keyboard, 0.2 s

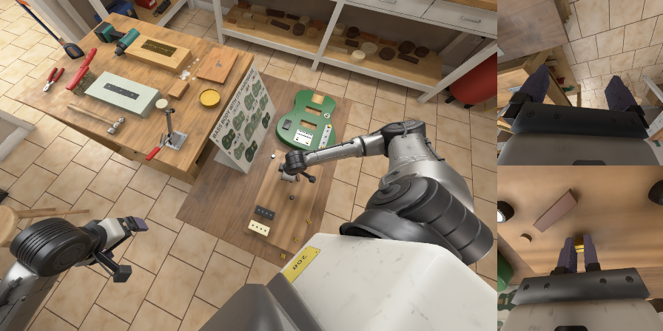R 183 774 233, 0 100 0, -31 0 -95, 15. L -338 493 -31, 0 100 0, -75 0 -66, 94. Base. Camera 807, 0 94 34, 100 0 0

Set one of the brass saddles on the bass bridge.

R> r4 x15
